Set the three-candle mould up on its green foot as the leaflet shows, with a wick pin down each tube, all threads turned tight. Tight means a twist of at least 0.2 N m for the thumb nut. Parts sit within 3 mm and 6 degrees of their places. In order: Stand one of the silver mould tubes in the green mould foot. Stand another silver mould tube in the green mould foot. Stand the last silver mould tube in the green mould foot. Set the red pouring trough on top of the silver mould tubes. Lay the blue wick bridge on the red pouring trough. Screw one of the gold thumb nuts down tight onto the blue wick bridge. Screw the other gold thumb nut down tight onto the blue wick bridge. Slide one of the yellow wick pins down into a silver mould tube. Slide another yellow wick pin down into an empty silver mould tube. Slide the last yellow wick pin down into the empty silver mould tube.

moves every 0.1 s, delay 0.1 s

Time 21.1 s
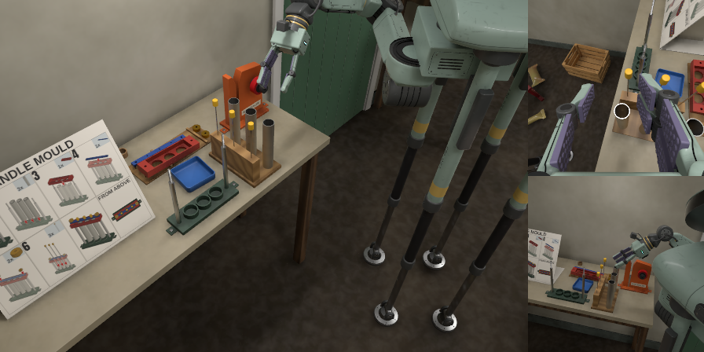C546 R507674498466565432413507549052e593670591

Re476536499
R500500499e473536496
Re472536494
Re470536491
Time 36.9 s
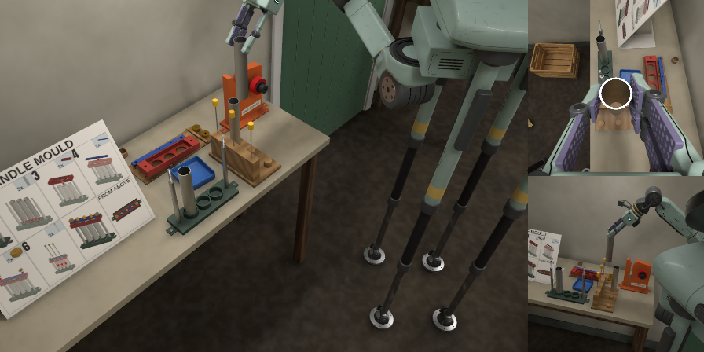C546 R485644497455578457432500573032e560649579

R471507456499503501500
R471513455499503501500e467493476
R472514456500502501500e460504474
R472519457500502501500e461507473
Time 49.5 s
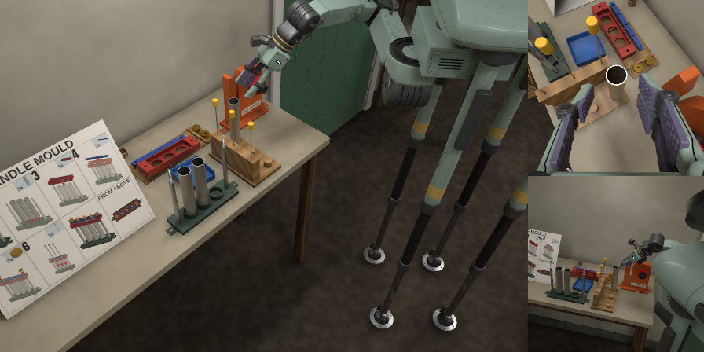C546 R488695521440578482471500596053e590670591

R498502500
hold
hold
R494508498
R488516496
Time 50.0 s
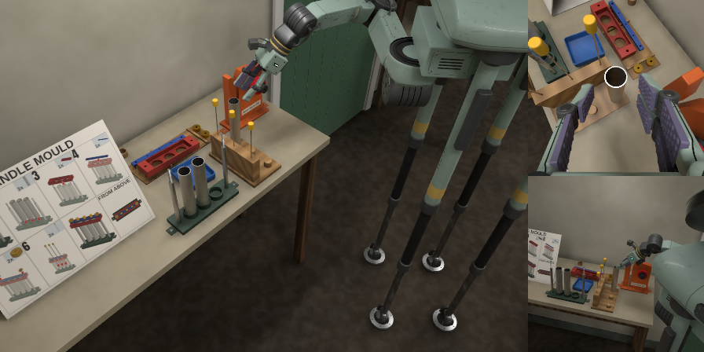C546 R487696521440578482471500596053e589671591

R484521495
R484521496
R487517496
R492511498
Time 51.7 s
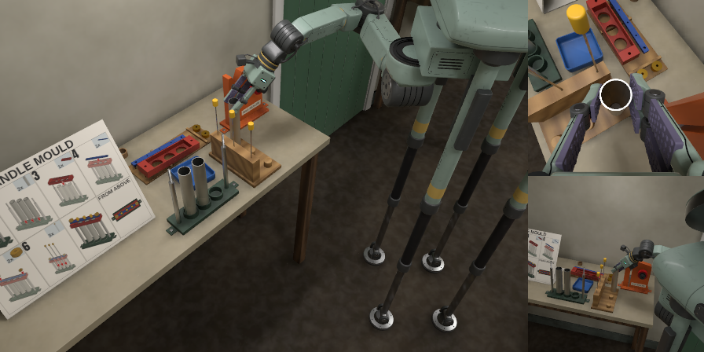C546 R478707519440578482471500596032e581675590

hold
hold
hold
R500490500
R500479501
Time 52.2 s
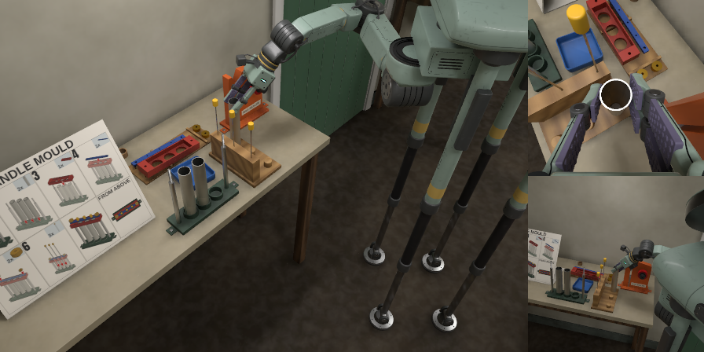C546 R478707519440578482471500596032e581675590

R500466500
R500456499
R500450499500498500500
R500448498500497501500
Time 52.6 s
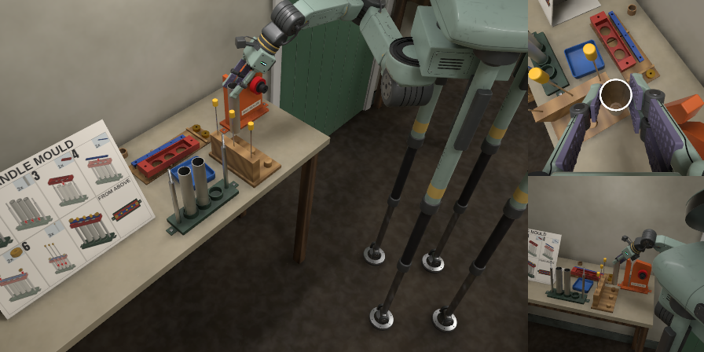C546 R479691519440578482471500596032e580668590

R499446496500496501500
R498447494500495500500
R497447492500494500500
R497448491500494500500
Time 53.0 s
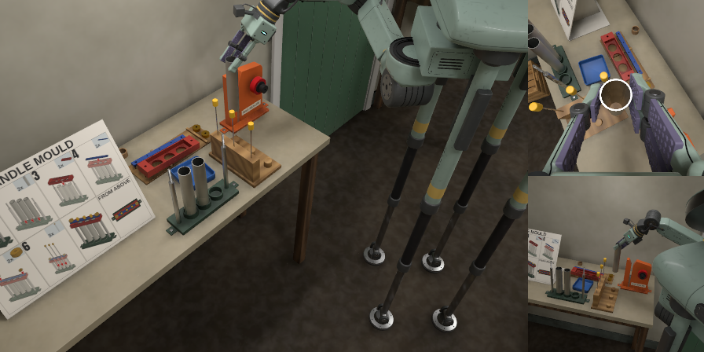C546 R478668517441578478465500593032e576657587

R496450486500494500500
R495451481500494500500
R493456473500494501500
R490464465500494501500
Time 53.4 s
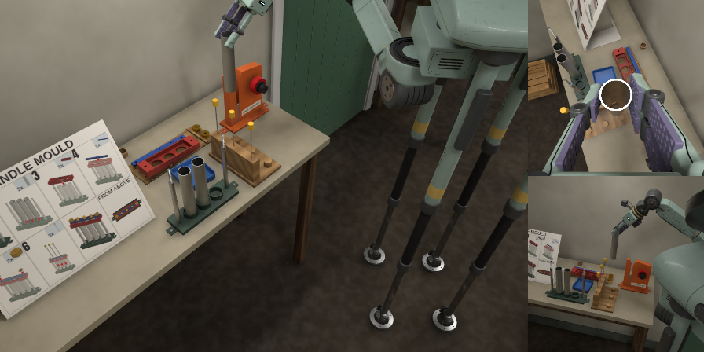C546 R477647510444578473456500590032e569646582

R487478456500493501500e461489478
R485492451500494501500e455500478
R482502449499494500500e457502476
R481506450499494500500e456507474
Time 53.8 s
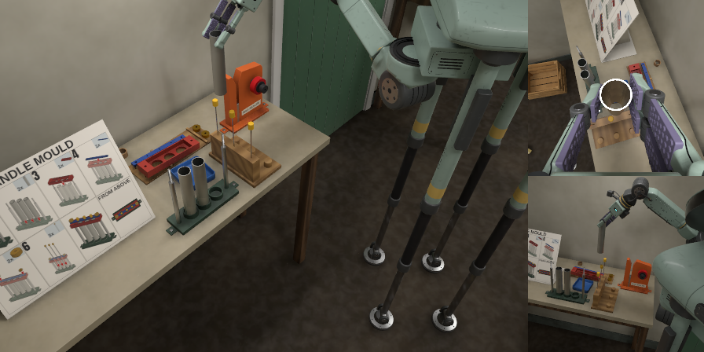C546 R471639491446578468448500585032e553640572

R486509454500494501500e463508476
R490514457500494501500e472506480
R496526466500494501500
R500539475499494500500
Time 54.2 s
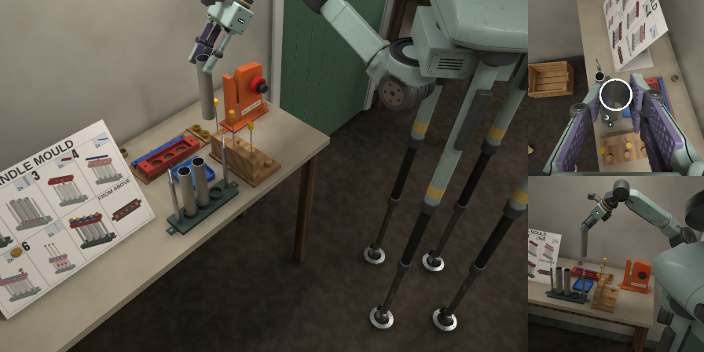C546 R466644472449578463440499580032e538642562

R501548485499494500500
R501551491500494500500
R501553494500494500500
R501553495500494499500
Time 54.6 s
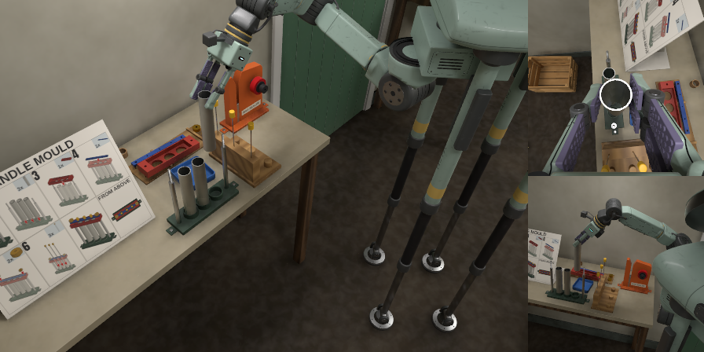C546 R466664465453578459434499575032e534652563

R501554497500494499500
R501553498500495500500
R501550499500497500500
R501544499
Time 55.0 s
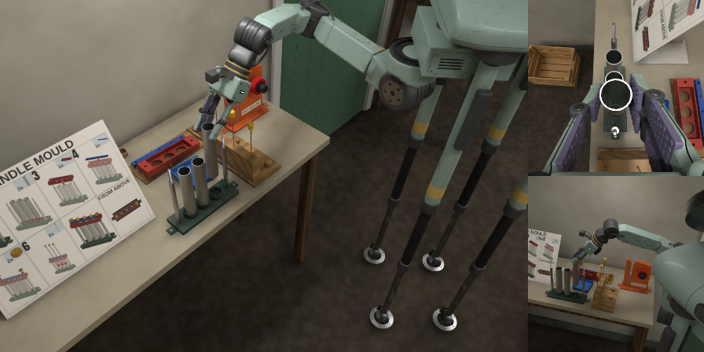C546 R466687464456578455428500569032e534665567

R501533499500499500500
R501523500
R501512501
hold
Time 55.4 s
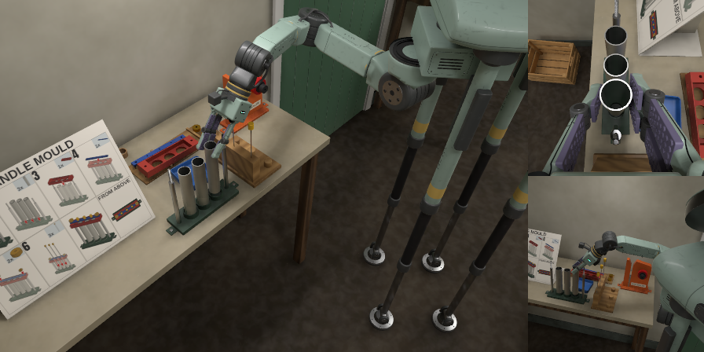C546 R466701464457578454427500569032e535673569

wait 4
R500500500
R500501500
R500503500e500507501
R500505500e500508501
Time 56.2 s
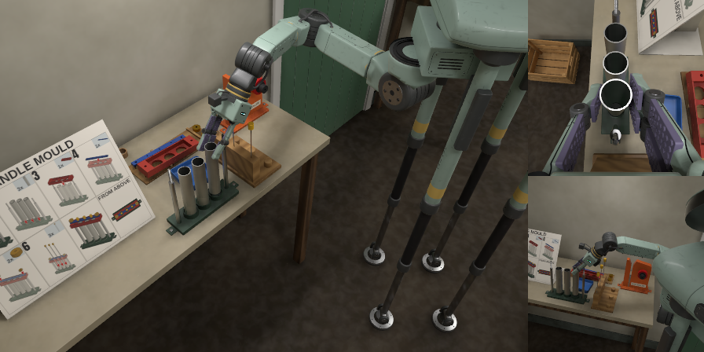C546 R466701464457578454427500569032e535674569

R500506500e500504500
R500506500
R501506499
R501505499
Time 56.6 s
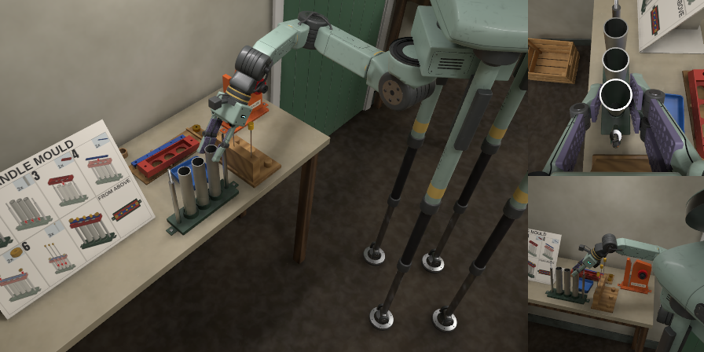C546 R466703464457578454427500569032e535676569

R501505499
R501505500
R501505500
hold
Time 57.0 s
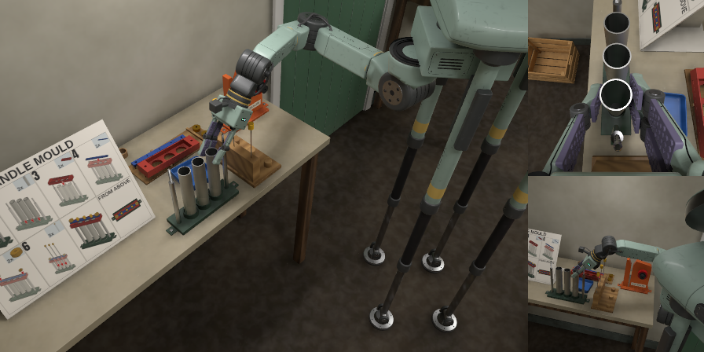C546 R467706463457578455427499569032e535677569

hold
R500500500499500500515
hold
hold
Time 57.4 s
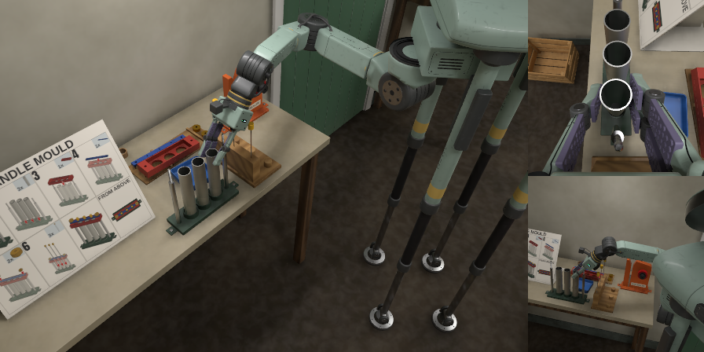C546 R467706463456577454427499569032e536678569

hold
hold
hold
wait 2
R500490500
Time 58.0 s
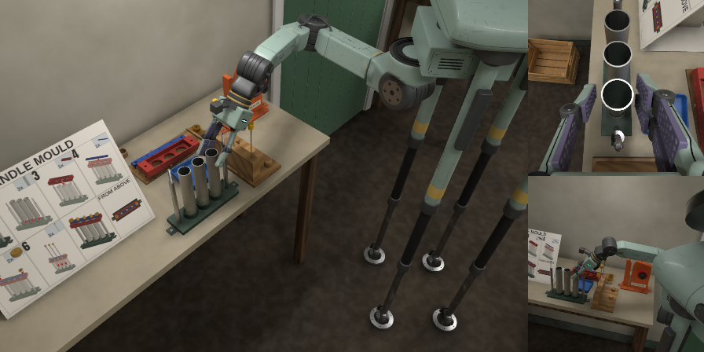C546 R467706463456577454427500569047e536678570

R499478500501500499517
R497465502
R494460506502500498500
R486470515505500496500
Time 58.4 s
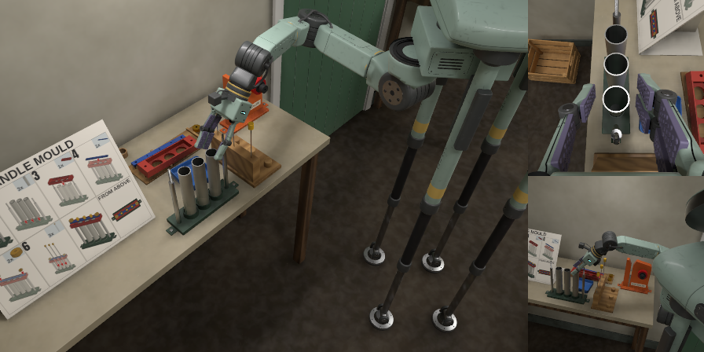C546 R466695464457578455427500569056e534670568

R477484523508500494500
R470504530510500492500
R466518533511501491500
R467527534512501491500
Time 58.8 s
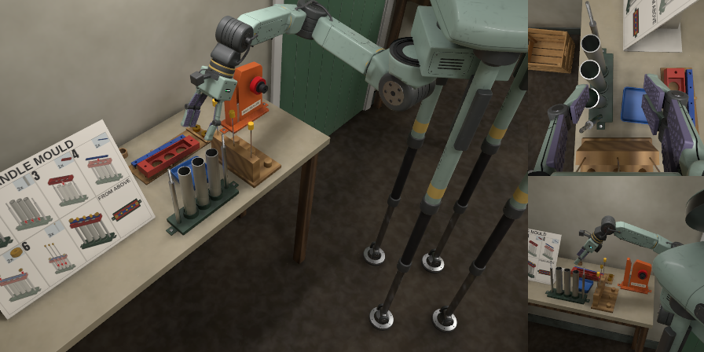C546 R457690473464586463427499569064e532664564

R468532533513501491500
R469537532513501491500
R471539530513500491500
R474540529513500491500
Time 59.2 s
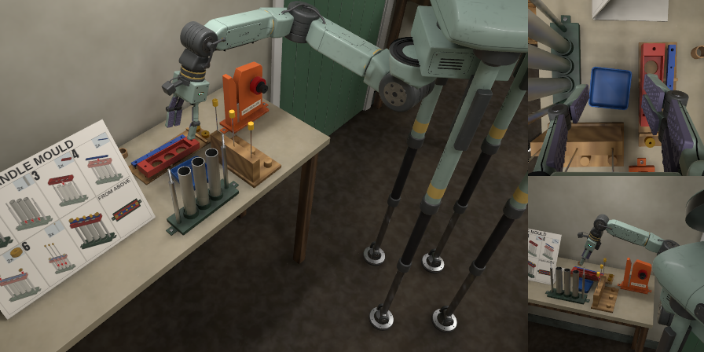C546 R443703487477595479428497569064e525664557

R474542528513501491500
R477541523510501493500
R480541519507500496500
R487533512504500499500
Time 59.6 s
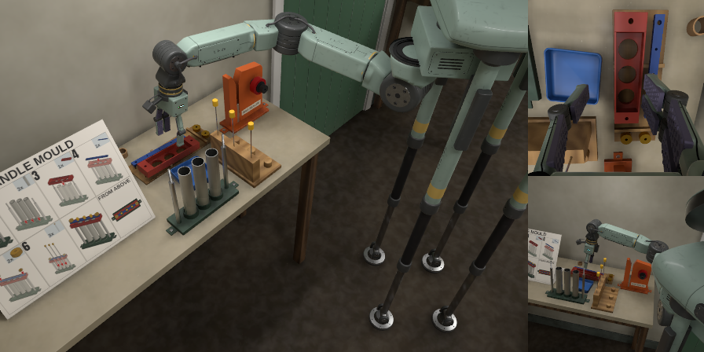C546 R433720498490599495427496568064e517667546

R494523504
R498512500
R500504500
hold
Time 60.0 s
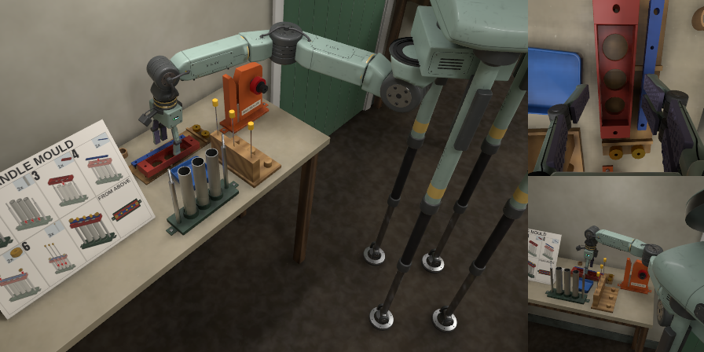C546 R429731501491600498427495568064e515672543

hold
R500507499
R499513499
R499516499
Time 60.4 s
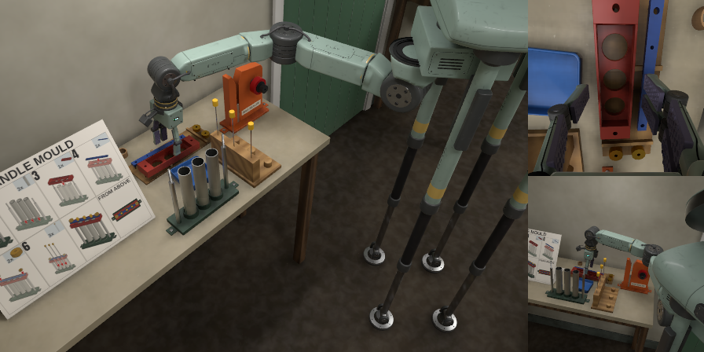C546 R429732501491600499427494568064e515672543

R499514500
R499511500
R499508500
R499505500
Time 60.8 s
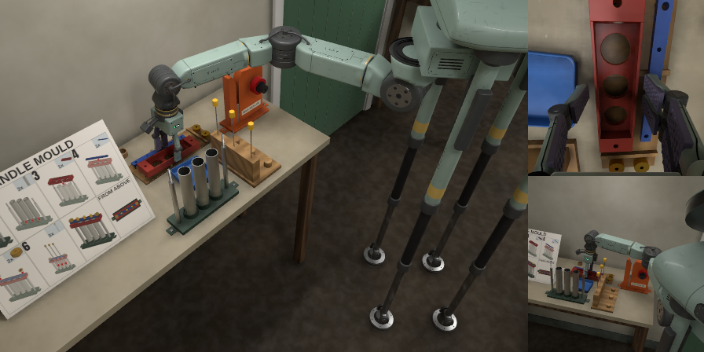C546 R429738501491600499427494568064e515675543

hold
hold
R500500500500500500477
hold
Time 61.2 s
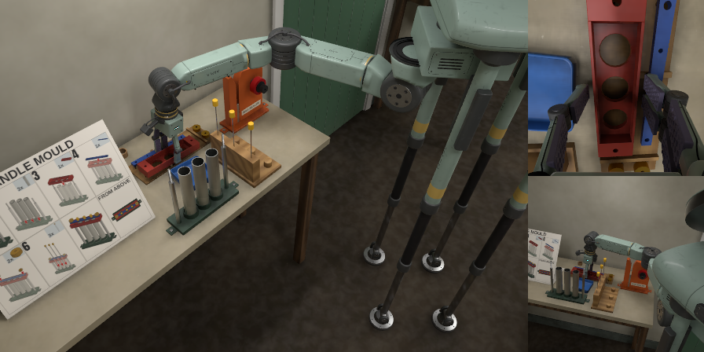C546 R428739501491600499427494568064e514676543

hold
hold
hold
hold
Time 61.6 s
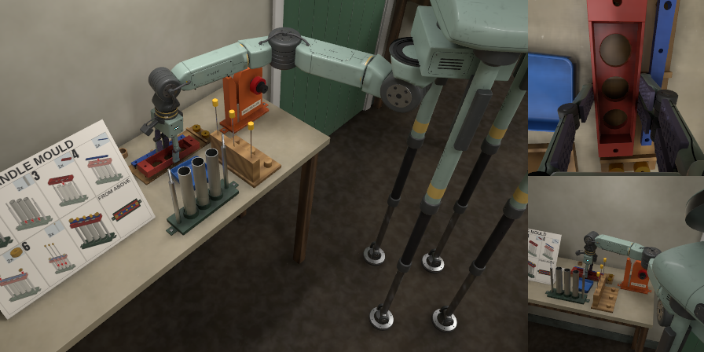C546 R428739501491600499427494568050e514676543

hold
hold
R500491500
R501480500
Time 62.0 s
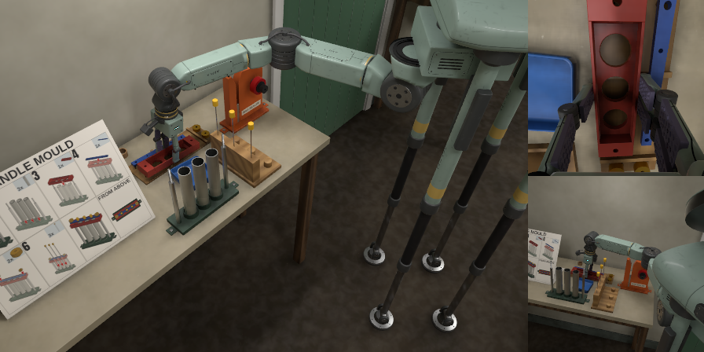C546 R428739501491600499427494568050e514676543

R501465499
R502455497
R504450493500500499500
R507448489501501499500
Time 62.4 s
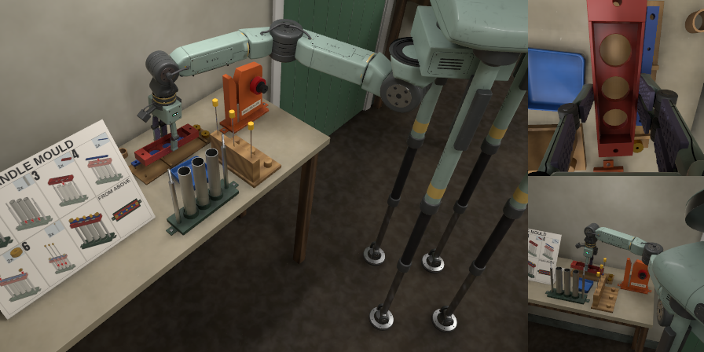C546 R429721499491600499427494568050e515667542

R510451484501501499500
R513454478501500499500
R517458472501500498500
R520463469501500498500
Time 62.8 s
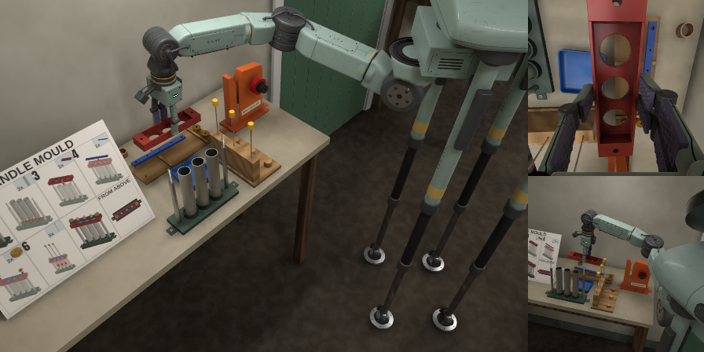C546 R434703492492600500428494569050e515659539

R522467465501500499500e498485487
R523471464501500499500
R523470462501500499500
R523471463501500498500
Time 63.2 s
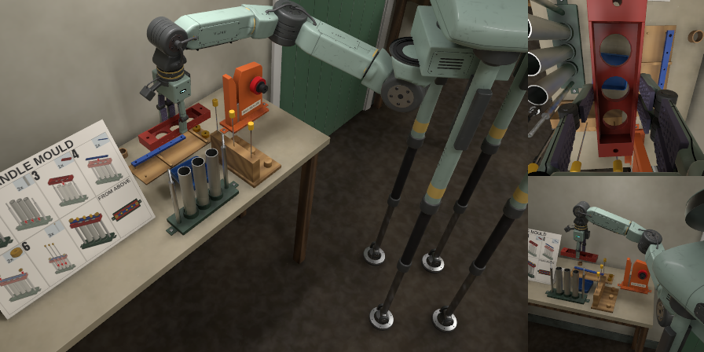C546 R444690477494600502428494569050e515651534

R524476461501500498500
R525485461501500499500
R523495463
R518505471
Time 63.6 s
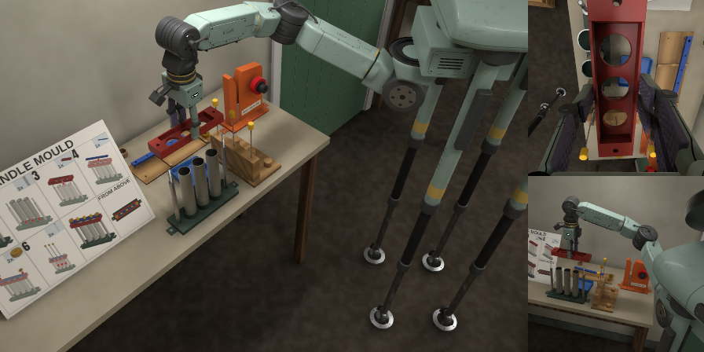C546 R454681461495600504428494569050e514645525

R511511484500500499500
R505513493
R501509498
hold
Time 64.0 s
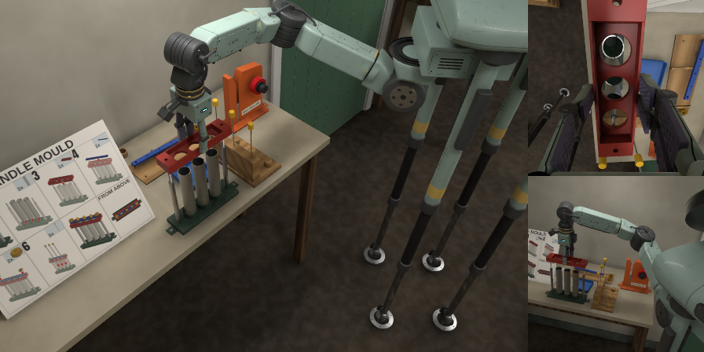C546 R458686454496600504427495569050e513646523

hold
R500499501
hold
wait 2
R501501500
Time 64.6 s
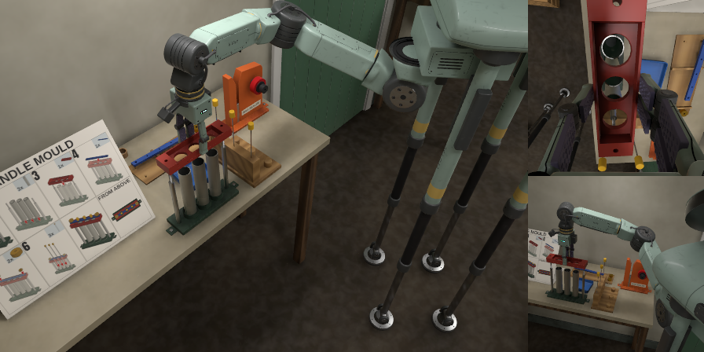C546 R458686455496600504427495569050e513647523

R501502500
R500504500
R500505500
R500505500
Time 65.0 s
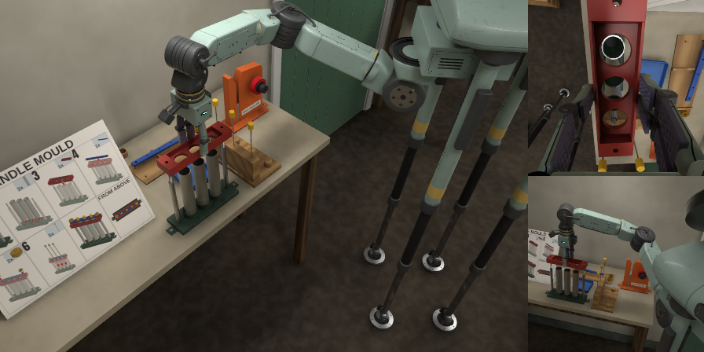C546 R458688455496600504427495569050e513647523

R501505500
R501505500
R500505500
R499505500
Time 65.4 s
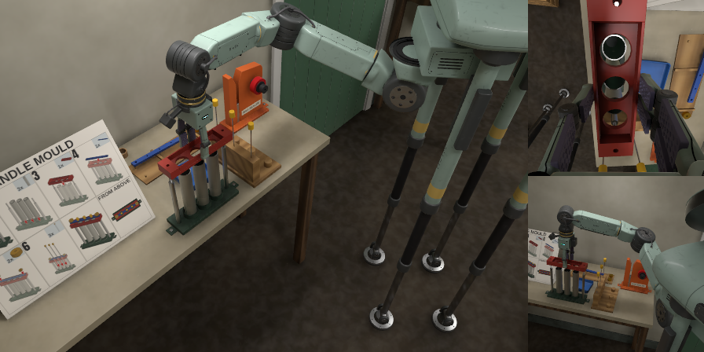C546 R458690455496600504427495569050e512648524

R500505500
R500505500
R500505501
R500505501
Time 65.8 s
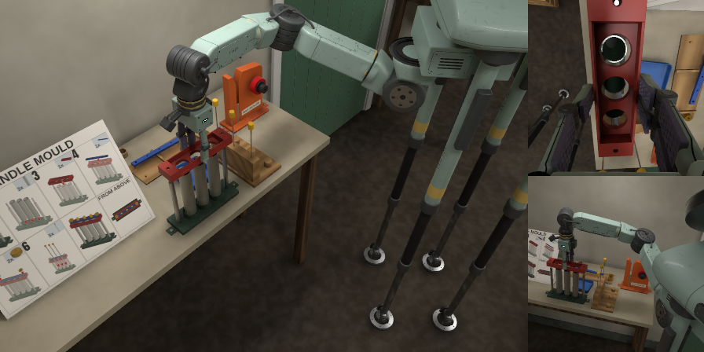C546 R458693455496600504427495569050e512650524

R501505500
R501505499
R501505499
R500504500
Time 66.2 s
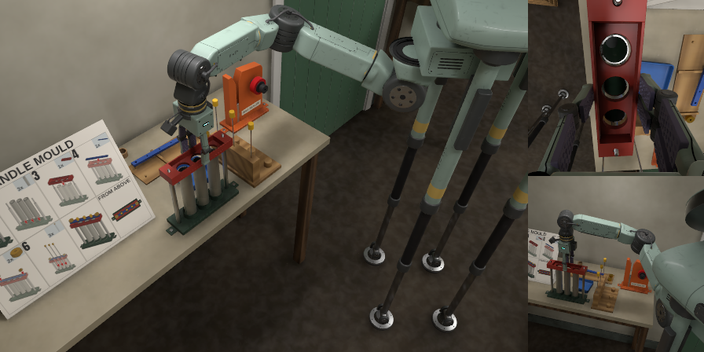C546 R458696454496600504427495569050e512651525

R500504500
R500505500
R500505500
R501504500
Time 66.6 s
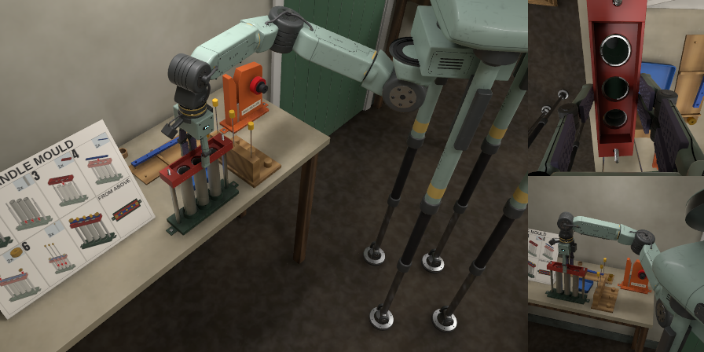C546 R458698454496600504427495569050e512652525

R501502500
hold
hold
R500500500500500500512
hold
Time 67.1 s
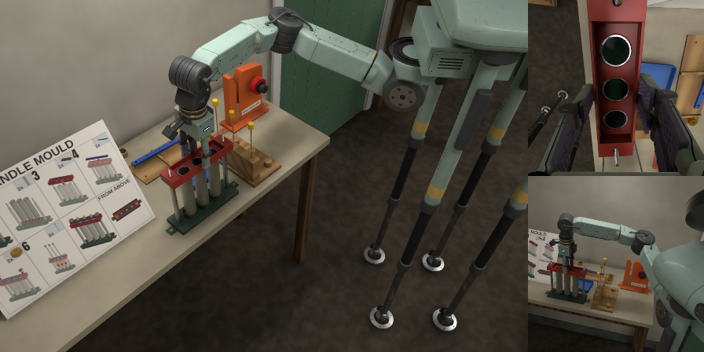C546 R459699454496600504427495569050e512652526

hold
hold
hold
hold
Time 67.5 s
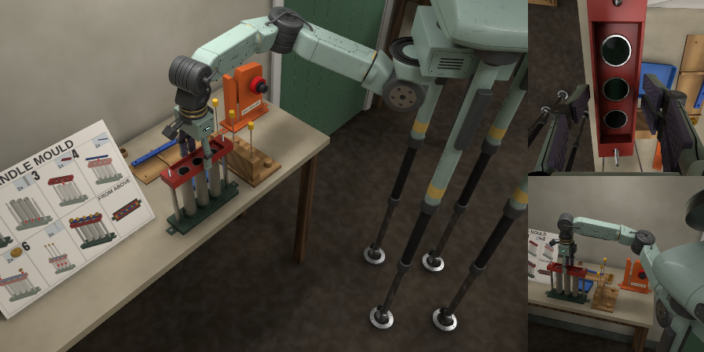C546 R459699454496600504427494569062e512652526

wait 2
R500491500500500500466
R500480500500500501500
R499469501499500505500
R496464504498500511500
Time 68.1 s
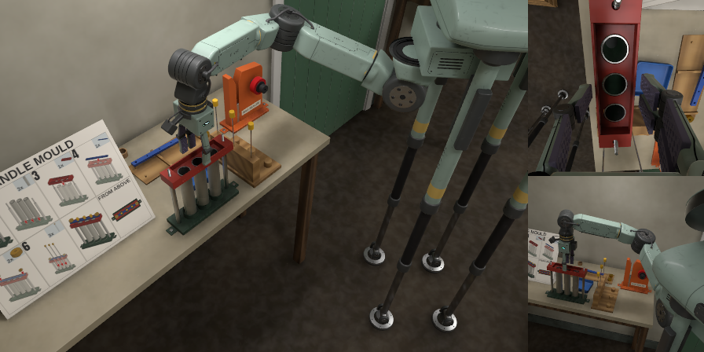C546 R459693454495600504427494569053e512650525

R492468510497499515500
R488478516497499517500
R484494520497500517500
R482507523497500518500
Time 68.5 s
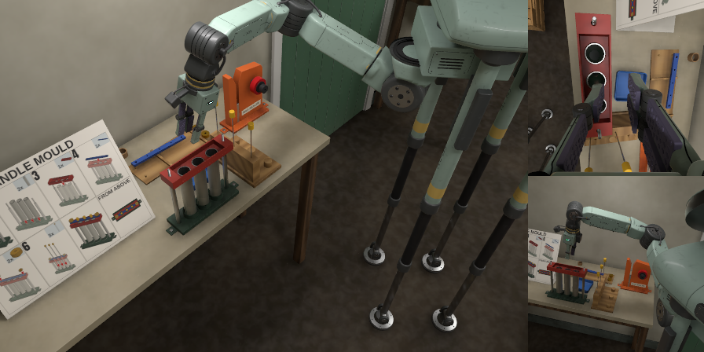C546 R454681459472596499430480569028e517644533

R482516524497499518500
R483518523497499519500
R484519522497500519500
R484520522497500518500e515522532
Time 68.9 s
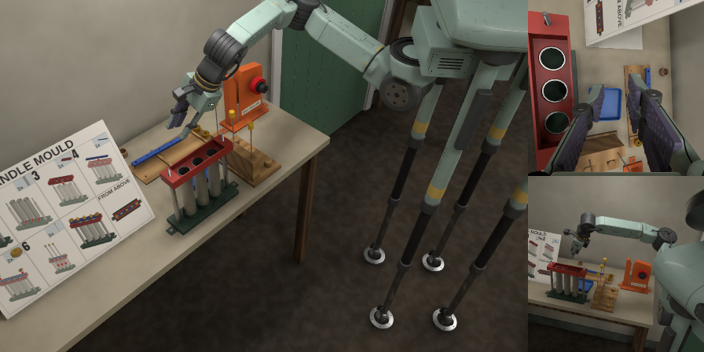C546 R447688469448585495437465569028e523647548

R482523525497499515500e514525529
R479527529498499511500
R478530532499500503500
R478531533500500495500
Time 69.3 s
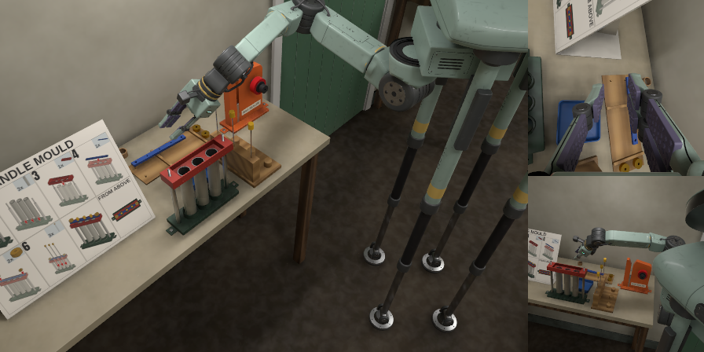C546 R439698480433573492444456570028e529657560

R480529530500500488500
R485524525501500484500
R486522523501500482500
R486522522501499481500
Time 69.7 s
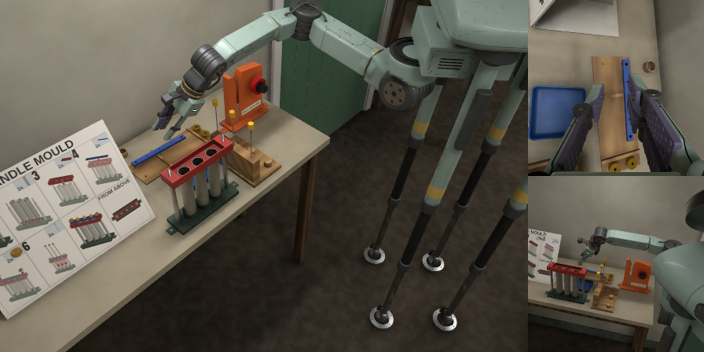C546 R431710492447585492437467570028e528663561

R486522523501499481500
R486522523502500481500
R487522522502500482500
R487523520501499482500
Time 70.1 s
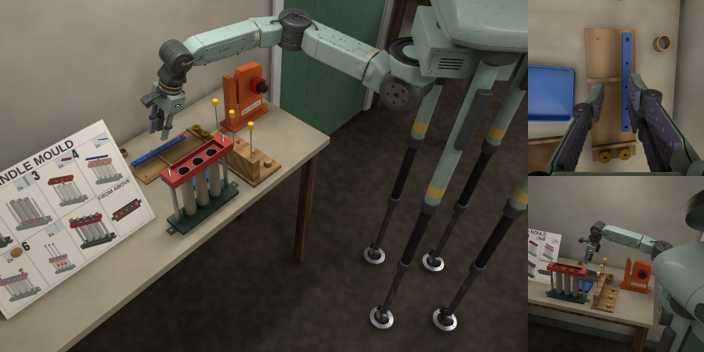C546 R424719502473596494429485569028e521666552

R488527519501500484500
R489528516501500488500
R493526510502500493500
R497520504
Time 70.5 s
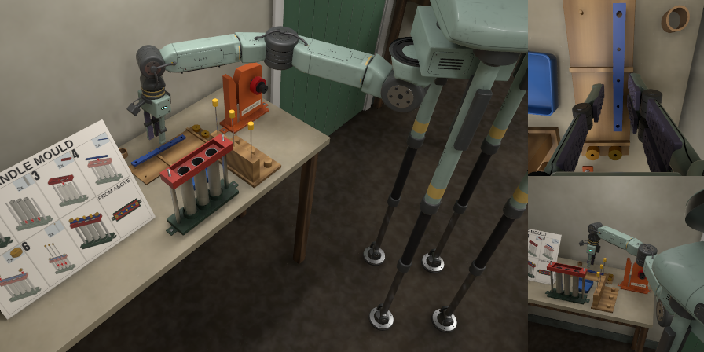C546 R420732509495600494427501568028e511673534

R499511500
R499503500
hold
hold
R499508499
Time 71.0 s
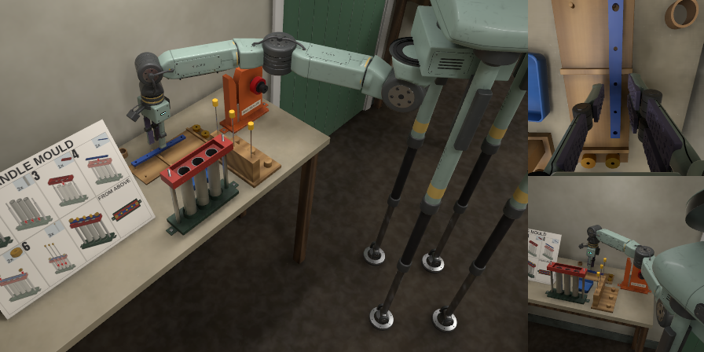C546 R419735509495600495427500568028e510675533

R499515499499500500500
R499517498
R499512499
R500506500
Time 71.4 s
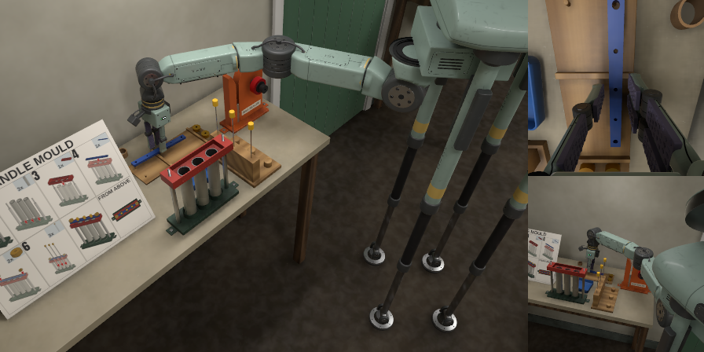C546 R419740509495600494427501568028e510677533

hold
R500500500
R500500500500500500480
hold
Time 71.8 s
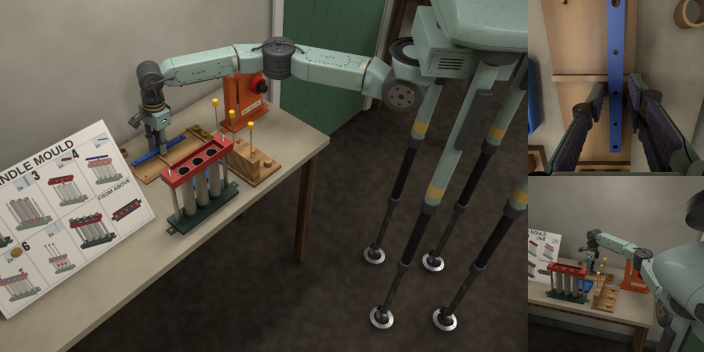C546 R419741509495600494427500568028e510678533

R500500500
hold
hold
hold
